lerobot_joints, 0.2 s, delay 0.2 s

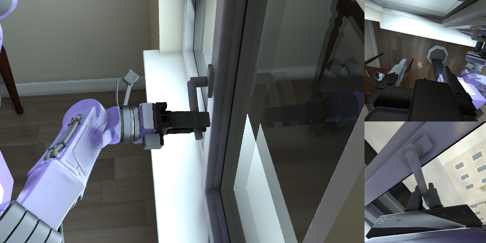R joints 138 -1 67 103 23 91 23, 531 105 1289, 99 7 -13, 15 -41 90, 19. L joints 163 -3 -36 52 128 155 86, 428 374 1471, 0 0 -100, 0 -100 0, 94. Torso joints 820. Camera 419 -465 1911, 9 68 -73, 99 -11 2
{"right_j1.pos": 138.5, "right_j2.pos": -1.5, "right_j3.pos": 66.8, "right_j4.pos": 103.4, "right_j5.pos": 22.9, "right_j6.pos": 90.9, "right_j7.pos": 23.1, "right_grip.pos": 20, "left_j1.pos": 163.4, "left_j2.pos": -3.5, "left_j3.pos": -35.9, "left_j4.pos": 52.3, "left_j5.pos": 127.5, "left_j6.pos": 155.2, "left_j7.pos": 85.6, "left_grip.pos": 100, "t1.pos": 820.0}

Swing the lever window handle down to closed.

{"right_j1.pos": 129.5, "right_j2.pos": -3.4, "right_j3.pos": 67.6, "right_j4.pos": 101.4, "right_j5.pos": 12.4, "right_j6.pos": 93.1, "right_j7.pos": 44.4, "right_grip.pos": 0, "left_j1.pos": 163.5, "left_j2.pos": -3.5, "left_j3.pos": -35.9, "left_j4.pos": 52.3, "left_j5.pos": 127.5, "left_j6.pos": 155.2, "left_j7.pos": 85.6, "left_grip.pos": 100, "t1.pos": 819.2}
